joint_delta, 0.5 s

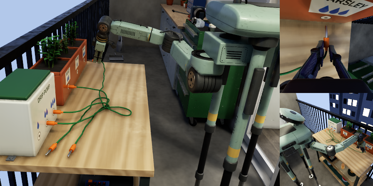R joints 83 100 -84 73 76 -83 -7, 702 -529 64, 20 -39 -90, -6 -92 39, 13. Torso joints 597. Base. Camera 560 981 539, -7 -91 -41, -100 5 7

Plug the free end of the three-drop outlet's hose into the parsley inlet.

R460497497450493502478487 B500500500
